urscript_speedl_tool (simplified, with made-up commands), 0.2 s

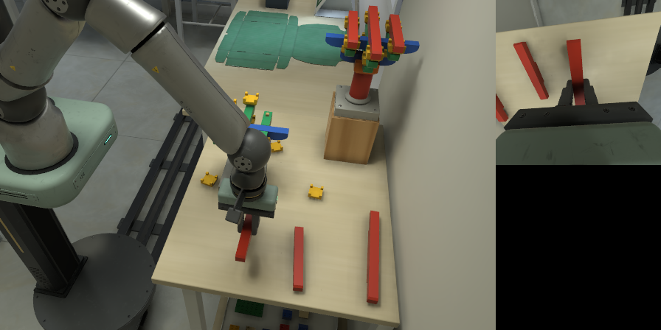R 6 689 509, 0 100 0, -98 0 20, 19. Base. Camera 1524, 1 70 71, 100 -1 0

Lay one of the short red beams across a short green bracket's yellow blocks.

speedl(in_tool([-0.053, -0.007, -0.219, 0.01, 0.00, -0.04]), a=5)
rq_move(254)
set_base([0.000, 0.000, 0.00])
